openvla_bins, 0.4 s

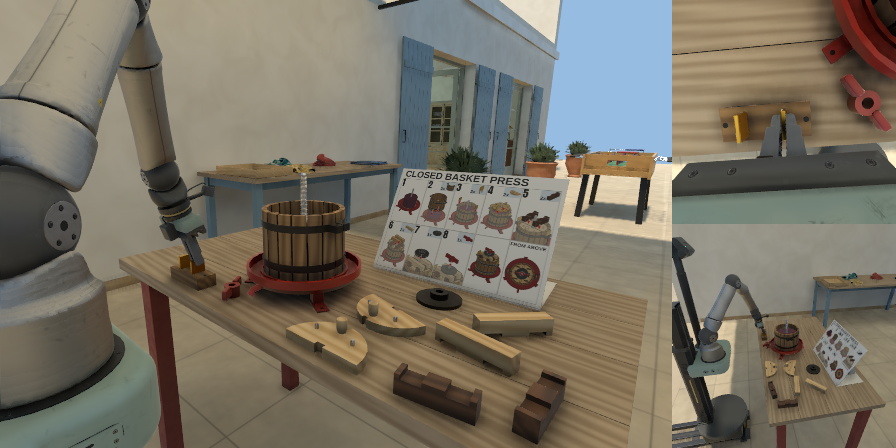R -337 85 919, 19 88 44, 76 15 -63, 5. Base. Camera 361, 1 -97 -23

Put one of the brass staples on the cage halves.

128 112 124 128 128 128 0 128 128 128
